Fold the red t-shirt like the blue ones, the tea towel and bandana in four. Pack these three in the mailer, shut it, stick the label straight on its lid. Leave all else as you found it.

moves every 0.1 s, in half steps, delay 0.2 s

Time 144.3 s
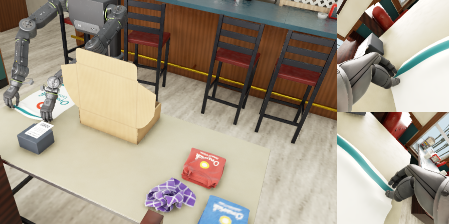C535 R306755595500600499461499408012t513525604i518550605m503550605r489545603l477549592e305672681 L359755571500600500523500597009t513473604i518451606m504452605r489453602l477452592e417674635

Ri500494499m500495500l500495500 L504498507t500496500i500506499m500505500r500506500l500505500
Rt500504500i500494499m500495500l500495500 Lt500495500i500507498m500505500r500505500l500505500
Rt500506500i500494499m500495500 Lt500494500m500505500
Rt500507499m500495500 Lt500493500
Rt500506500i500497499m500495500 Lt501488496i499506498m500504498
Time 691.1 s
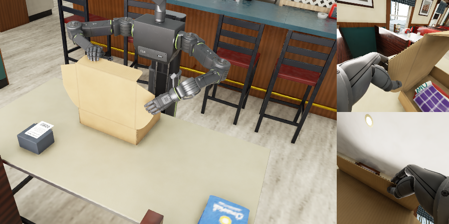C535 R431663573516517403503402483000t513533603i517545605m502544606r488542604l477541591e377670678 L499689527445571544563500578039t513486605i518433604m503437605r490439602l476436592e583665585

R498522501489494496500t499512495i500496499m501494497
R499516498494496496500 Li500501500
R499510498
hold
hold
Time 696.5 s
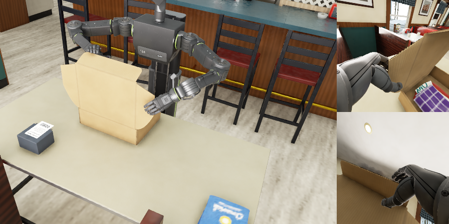C535 R429663582521519404504402482060t512503604i517576605m503576605r489576602l477578591e375670689 L499689526445571544563500578040t513487604i518434605m503434605r490434602l477432592e583665585

R492496524
R495498521505502502500
R495498516
R498498510503500501500
hold
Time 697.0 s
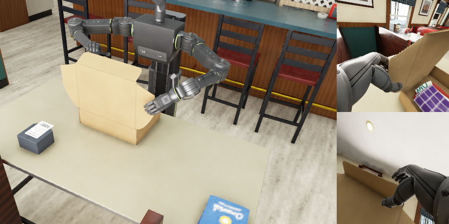C535 R427663586520523405505403478060t512503604i517576605m503576605r489576602l477578591e375668694 L499689526445571544563500578040t513487604i518434605m503434605r490434602l477432592e582665585

hold
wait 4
R504498503
hold
hold
hold
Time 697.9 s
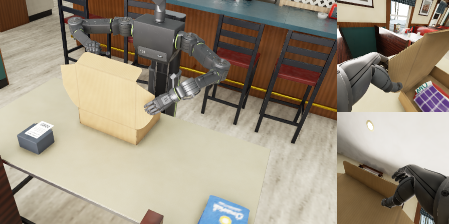C535 R427663587521524405505403477060t512503604i517576605m503576605r489576602l477578590e375668696 L499689526445571544563500578040t513487604i518434605m503434605r490434602l477432592e582665585

hold
R496496506503502501500t500506500i500494500m500494500r500495500l500492501
R492494511507504501500m500490500r500490500
R482490518516508501500m500495500r500495500l500493501
R474486524524510503500t500505500i500495500m500495500r500495500l500496500
R466484531533514503500t500505500i500495500m500497500r500497500
R463482537538516505500t500503500i500498500m500499500 L501498502
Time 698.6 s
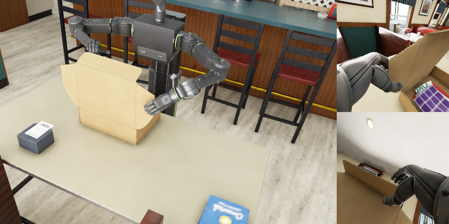C535 R426662588519527406505404473049t512508604i517570605m503568605r489569602l477570592e374667698 L499690526445571544563500578040t513487604i518434605m503434605r490434602l477432592e582665585

R459484539540518504500t501508500i500496500m500497500
R456486538542518503500t500501500i500499500m500499500
R456490533542518503500t501506500i500496500m500497500
R455492530544516502500t500498500i500501500m500501500
R454496528544512498500m500501500 L500498500
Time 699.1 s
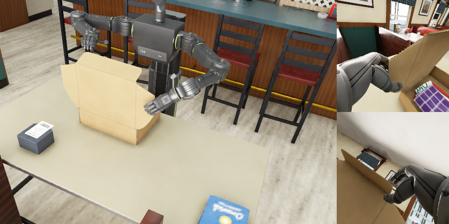C535 R417660595506553415503415447038t513515604i517565605m503565605r489566602l477568592e376659711 L499689526445571544563500578040t513487604i518434605m503434605r490434602l477432592e582665585

R450500525545506491500
R449504524544502484500
R448508522542500481500
R450512521541498479500
R451514518541498479500
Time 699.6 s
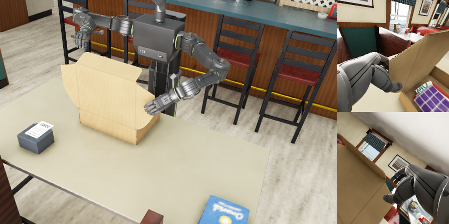C535 R408660600503573432496432427040t513514604i517566605m503566605r489566602l477568592e377658715 L499689526445571544563500578040t513487604i518434605m503434605r490434602l477432592e582665585

R451516518543498478500 L501498502
R453518517542498476500 L500498500500502500500
R454520515538498474500
R453522513535498471500
R449524506528496468500
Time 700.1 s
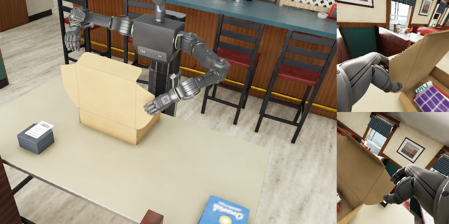C535 R397664604516588456489457410040t513514604i517566605m503566605r489566602l477568592e377657715 L499689526445571544563500578040t513487604i518434605m503434605r490434602l477432592e582665585

R445524497524496463500e496490475
R441526485520496460500e494486462 L501498502
R440528474519496459500
R445530463518498460500
R452530450518498460500 L500498500
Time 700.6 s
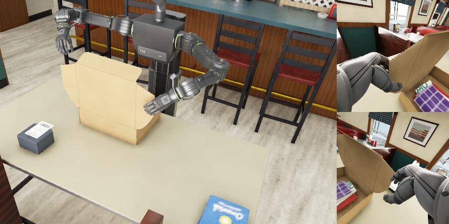C535 R388669605538589475484479403040t513514604i517566605m503566605r489566602l477568592e376655711 L499689526445571545563500577040t513487604i518434605m503434605r490434602l477432592e581665585

R458528431513498464500
R465526417511500468500 L502498499
R473530408506500472500 L502498499
R489536407506502477500
R518546421503502485500 L500498500500502500500
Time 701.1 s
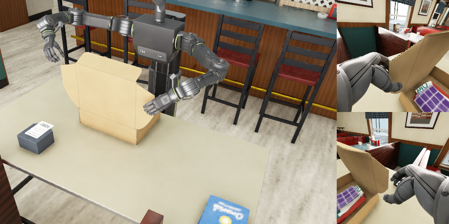C535 R378675593563577486483496401040t513514604i517566605m503566605r489566602l477568592e375653690 L499689526445571545563500577040t513487604i518434605m503434605r490434602l477432592e581665584

R544552437503502492500e509510439 L500498500
R562554455 L500496500
R564550467
R552540478
R536528486
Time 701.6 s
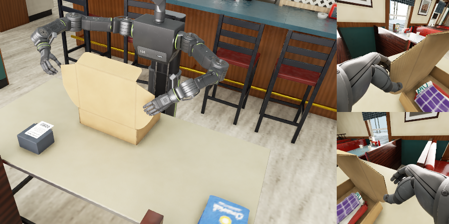C535 R381683579570571488483500401040t513514604i517566605m503566605r489566602l477568592e376655679 L498689525446571545564500577040t513487604i518434605m503434605r490434602l477432592e580665584

R520516494
R511506499
L501498502
hold
hold
